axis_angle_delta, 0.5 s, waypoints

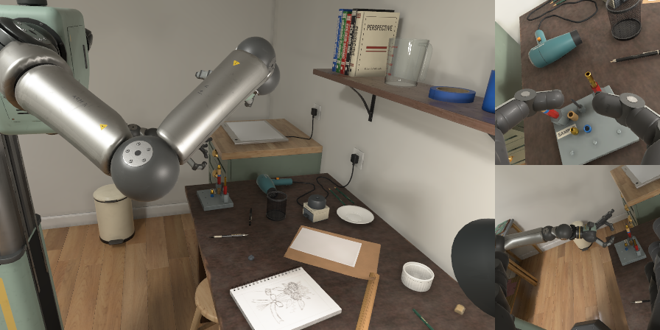R 496 -56 1354, -12 96 -25, 92 1 -38, 126, tips 0 -75 145, 23 74 147, 0 74 147, -23 74 147. L 500 370 973, 89 -4 -46, -26 -87 -43, 23, tips 0 22 129, 23 -103 129, 0 -19 130, -23 -103 129. Base. Camera 313 -984 1520, 24 89 -38, 97 -25 3

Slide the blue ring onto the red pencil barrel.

right position: 0.0 0.0 0.0
left position: -7.0 3.5 -6.1; rotation: -0.73 0.21 0.65 33.7; thumb: 0.0 0.0 0.0; index: 0.0 0.0 0.0; middle: 0.0 0.0 0.0; ring: 0.0 0.0 0.0
